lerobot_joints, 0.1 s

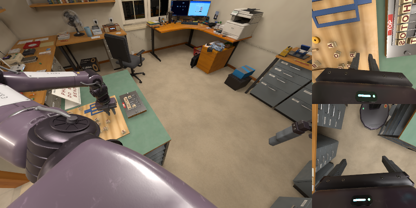R joints -17 139 44 121 -75 47 154, 386 -217 380, 0 0 -100, 0 100 0, 110. L joints 51 107 -79 109 -61 1 -37, 276 527 79, 0 0 -100, 76 -65 0, 26. Torso joints 834. Base. Head 35 50. Camera 117 46 661, 52 37 -77, 57 -82 0
{"right_j1.pos": -16.9, "right_j2.pos": 138.8, "right_j3.pos": 43.7, "right_j4.pos": 120.8, "right_j5.pos": -75.0, "right_j6.pos": 47.3, "right_j7.pos": 153.9, "right_grip.pos": 100, "left_j1.pos": 50.6, "left_j2.pos": 106.6, "left_j3.pos": -78.8, "left_j4.pos": 109.3, "left_j5.pos": -60.9, "left_j6.pos": 1.1, "left_j7.pos": -36.5, "left_grip.pos": 24, "t1.pos": 834.4, "forward.pos": 0.0, "left.pos": 0.0, "turn_left.pos": 0.0, "pan.pos": 35.1, "tilt.pos": 50.0}

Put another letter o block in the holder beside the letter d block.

{"right_j1.pos": -16.9, "right_j2.pos": 138.9, "right_j3.pos": 43.7, "right_j4.pos": 120.7, "right_j5.pos": -75.0, "right_j6.pos": 47.3, "right_j7.pos": 153.9, "right_grip.pos": 100, "left_j1.pos": 47.8, "left_j2.pos": 115.6, "left_j3.pos": -84.9, "left_j4.pos": 117.8, "left_j5.pos": -52.1, "left_j6.pos": 0.1, "left_j7.pos": -41.0, "left_grip.pos": 24, "t1.pos": 834.3, "forward.pos": 0.0, "left.pos": -0.1, "turn_left.pos": 0.0, "pan.pos": 35.0, "tilt.pos": 50.0}
